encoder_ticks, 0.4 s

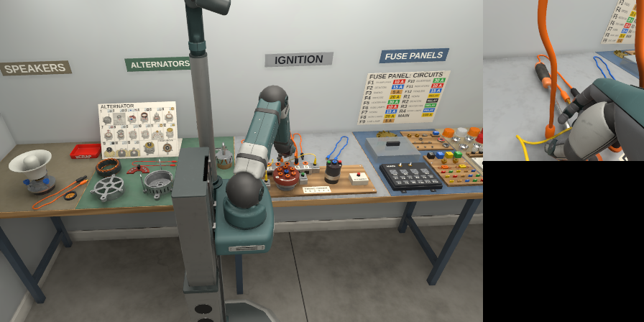R joints -67 53 101 -19 40, 281 596 922, -26 37 -89, 81 58 0, 16, tips 15 25 124, 15 68 125, 6 43 74. Torso joints 745. Base. Camera 28 -778 1895, 2 81 -58, 100 -4 -2
1290,2650,3198,1836,2505,16,15,25,124,15,68,125,6,43,74,745,0,0,2048

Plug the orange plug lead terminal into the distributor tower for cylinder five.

1288,2707,3132,1845,2505,16,15,25,124,15,68,125,6,43,75,745,0,0,2048
